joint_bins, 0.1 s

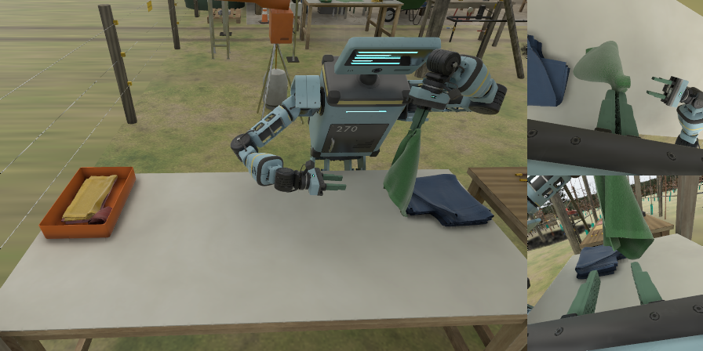R joints 64 55 -41 102 143 -58 -78, 477 -160 206, -1 100 -9, 100 1 2, 45. L joints 138 22 -69 90 106 -103 -100, 476 56 429, 18 -21 -96, 7 -97 23, 3. Torso joints 412. Base. Camera 1435 -488 931, -81 4 -58, 4 100 1

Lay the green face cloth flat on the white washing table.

120 132 127 145 121 153 133 96 128 128 128 128 128 128 128 5 128 128 128 128
